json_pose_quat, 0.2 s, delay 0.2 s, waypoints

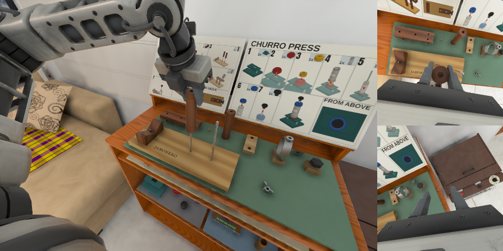R 434 -317 260, 51 -14 -85, -26 -97 0, 50. L 430 178 245, 44 -5 -90, -11 -99 0, 32. Base. Camera 117 38 424, 70 34 -62, 44 -90 0
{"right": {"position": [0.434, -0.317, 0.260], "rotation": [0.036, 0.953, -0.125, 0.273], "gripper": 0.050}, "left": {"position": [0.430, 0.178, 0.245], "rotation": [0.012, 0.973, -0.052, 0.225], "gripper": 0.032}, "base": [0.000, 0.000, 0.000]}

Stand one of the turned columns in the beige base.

{"right": {"position": [0.434, -0.318, 0.260], "rotation": [0.036, 0.953, -0.124, 0.273]}, "left": {"position": [0.429, 0.179, 0.170], "rotation": [0.012, 0.973, -0.051, 0.224], "gripper": 0.022}, "base": [0.000, 0.000, -0.001]}
